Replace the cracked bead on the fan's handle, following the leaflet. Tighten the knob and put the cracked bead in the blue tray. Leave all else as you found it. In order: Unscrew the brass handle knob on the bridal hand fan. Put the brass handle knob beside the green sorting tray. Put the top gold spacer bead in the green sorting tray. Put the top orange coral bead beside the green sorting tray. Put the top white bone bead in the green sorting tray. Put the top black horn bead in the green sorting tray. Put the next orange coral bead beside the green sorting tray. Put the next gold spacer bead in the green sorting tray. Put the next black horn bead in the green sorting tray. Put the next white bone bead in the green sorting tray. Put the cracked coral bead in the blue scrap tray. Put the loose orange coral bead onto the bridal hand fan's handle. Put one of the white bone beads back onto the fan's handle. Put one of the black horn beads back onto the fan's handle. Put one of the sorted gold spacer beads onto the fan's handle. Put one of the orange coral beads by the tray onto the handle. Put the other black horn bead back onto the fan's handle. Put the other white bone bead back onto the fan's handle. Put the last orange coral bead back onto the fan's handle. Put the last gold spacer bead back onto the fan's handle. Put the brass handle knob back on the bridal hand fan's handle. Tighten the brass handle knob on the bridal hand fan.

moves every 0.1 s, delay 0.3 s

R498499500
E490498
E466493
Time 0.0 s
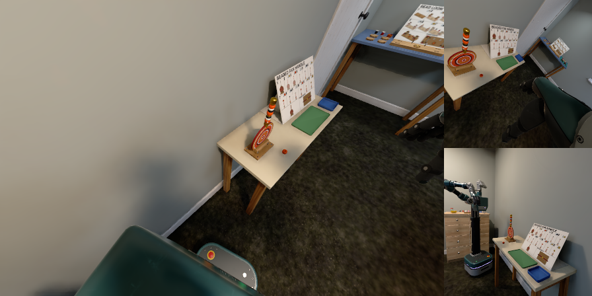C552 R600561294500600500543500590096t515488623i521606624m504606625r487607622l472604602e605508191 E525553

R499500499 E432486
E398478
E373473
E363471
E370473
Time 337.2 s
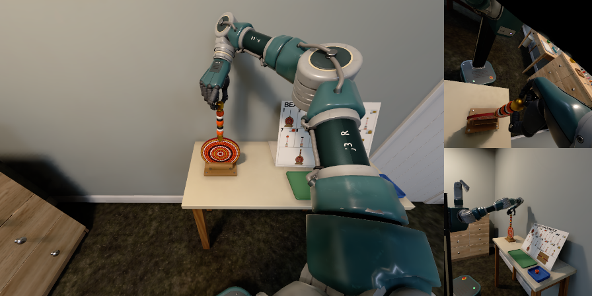C542 R496557367500600500453499412017t517524607i517569608m507544574r490541566l478539559e547522324 E475542

Rt500500499i500497499
Rt500503498i501494497m500500497r500500497l500500498
Rt500506497i501491496l501500497
Rm500500497r500500497
R500499498501512499500t501508497i502490496m500500497r500500497l501501497
R500499499501531499500m500500497e530491489
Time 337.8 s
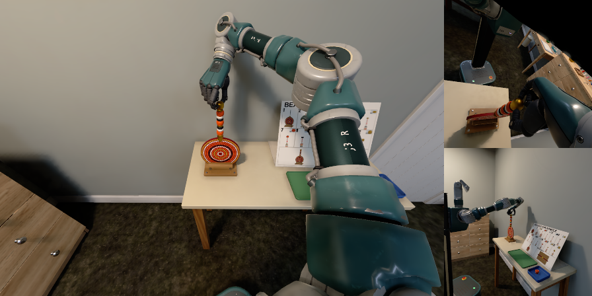C542 R496557367499600499452499412012t517528606i517565607m507544571r490540564l479539558e547522324 E475542

R501499499501546500500m500500497r500500497l500500498
R502500499501552500500m500500497r500501497l500500498
R502500499501554500500m500500497l500500498
R501500499501554499500t502508497m500500497r500501497l500501498
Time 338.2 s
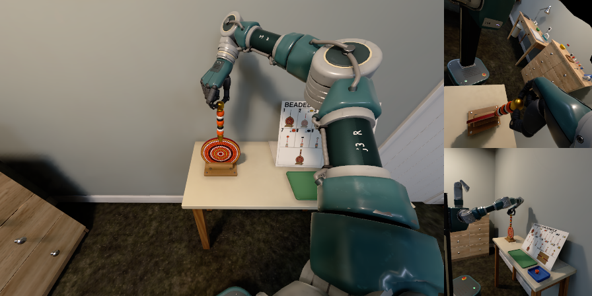C542 R496556367500600500424500435011t517528606i518565607m507544568r490540561l479540555e558519321 E475542

R501500499501553499500m500500497l500501498e536487472
R501500499501553500500
R501500499502548500500m500501498r500501499l500501499
R501500499502538500500
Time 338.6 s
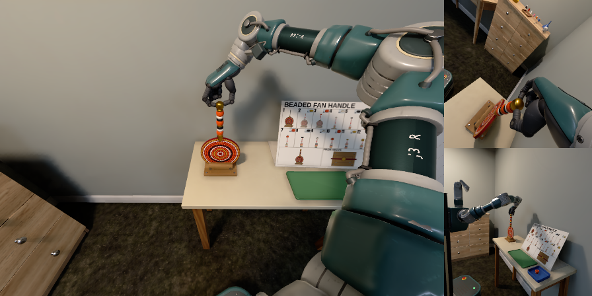C542 R497556368501600499400501503011t516529606i518565607m507544564r490541557l479540552e574514310 E475542

R499500498501529499500e491469478
R498501498500525499500e469450469
R500501498500521499500t502504498i500495498r499501499l500501499e459447467
R501500499500513499500i500494499
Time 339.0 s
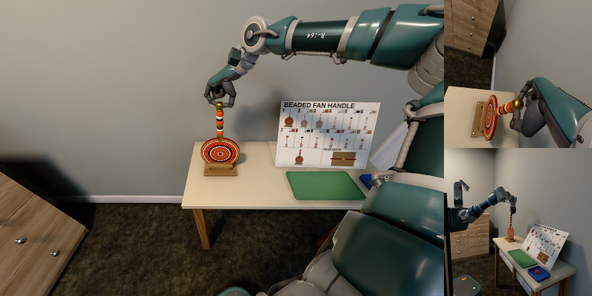C542 R497556368499600499417500556011t516529606i518564607m507545562r490542557l478541551e577503300 E475542

Ri500495499
Ri501494498
Rt501506497i501493497
Rt500503499i501496499
